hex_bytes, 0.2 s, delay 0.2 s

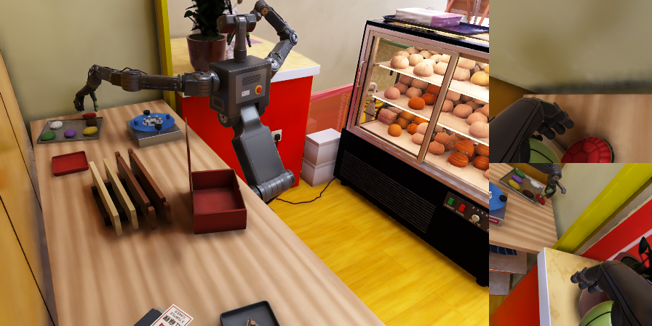R -16 462 2012, -6 100 1, -100 -6 2, 96, tips 15 -12 123, 21 106 124, 4 106 125, -13 107 122, -28 104 102. L -817 766 1764, 3 98 -21, 96 -9 -26, 72, tips 15 -3 125, 21 -90 125, 4 -91 125, -12 -91 121, -27 -89 109. Base. Camera 820, 1 52 85, 100 -3 0

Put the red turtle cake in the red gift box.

8008008008008008000008008008008008008008008008008008008008008008008077FD88F80080080059B8007E780080082880080082180080082080080582B809800800800
